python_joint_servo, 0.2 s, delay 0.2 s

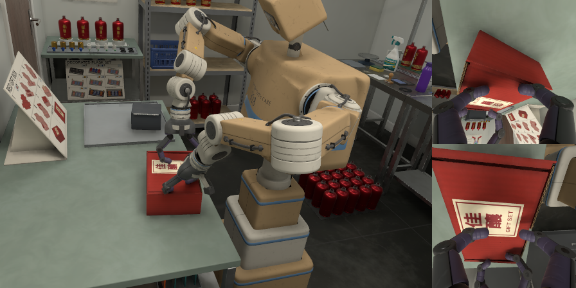R joints 118 -10 -117 87 -47 24 18, 368 39 91, 1 19 -98, -100 9 1, 48, tips 0 -32 130, 0 32 130. L joints 104 44 -110 122 -44 -6 11, 392 137 76, 24 -48 -84, 90 44 1, 45, tips 0 31 129, 0 -31 130. Torso joints 456. Base. Camera 594 970 685, -30 -83 -47, -95 29 10
right.servo_j([2.058, -0.174, -2.043, 1.515, -0.828, 0.426, 0.317])
right.gripper.move(0.048)
right.move_thumb(0.000, -0.032, 0.130)
right.move_index(0.000, 0.032, 0.130)
left.servo_j([1.810, 0.776, -1.925, 2.136, -0.764, -0.112, 0.185])
left.gripper.move(0.045)
left.move_thumb(0.000, 0.031, 0.129)
left.move_index(0.000, -0.031, 0.130)
torso.move(0.456)
base.move(0.000, 0.000, 0.000)

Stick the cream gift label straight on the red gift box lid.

right.servo_j([1.986, -0.219, -2.057, 1.412, -0.874, 0.406, 0.295])
left.servo_j([1.800, 0.774, -1.929, 2.128, -0.761, -0.112, 0.181])
left.gripper.move(0.052)
left.move_thumb(0.000, 0.034, 0.132)
left.move_index(0.000, -0.034, 0.131)
